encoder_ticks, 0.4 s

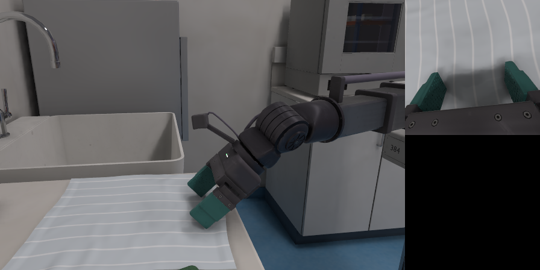R joints -23 82 125 -25 -49 35, 741 229 875, 72 -4 -69, -5 -100 0, 94. Torso joints 531. Camera 802 702 1133, -13 -95 -29, -99 13 0
1787,82,125,1765,1487,2451,94,531

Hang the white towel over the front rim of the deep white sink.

1788,82,125,1767,1485,2448,85,531
